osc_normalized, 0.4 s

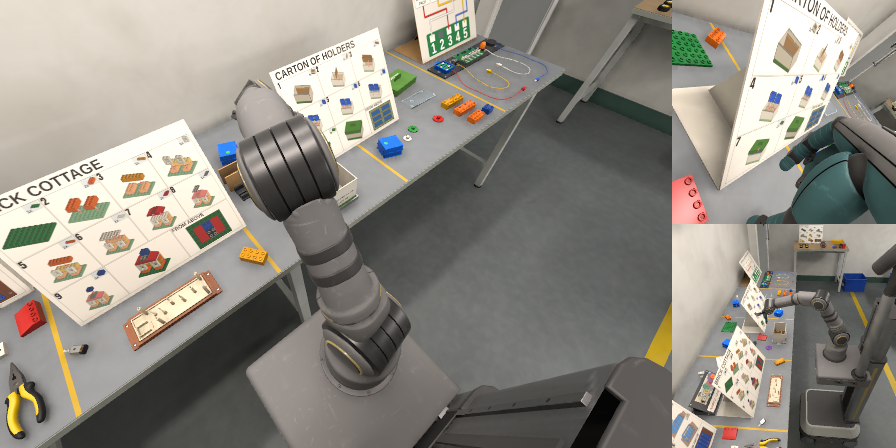R 527 -197 971, 3 -4 -100, 35 -93 5, 29, tips 13 12 104, 13 70 105, 5 36 62. Base. Head -40 55. Camera -5 112 1467, 44 -37 -82, -64 -77 0

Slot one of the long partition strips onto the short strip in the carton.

[0.420, 0.227, 0.006, 0.014, 0.028, 0.770, 0.69, 0.000, 0.008, -0.007, 0.000, -0.047, 0.000, 0.000, 0.000, 0.000, 0.000, 0.000, 0.000, 0.000, 0.000]
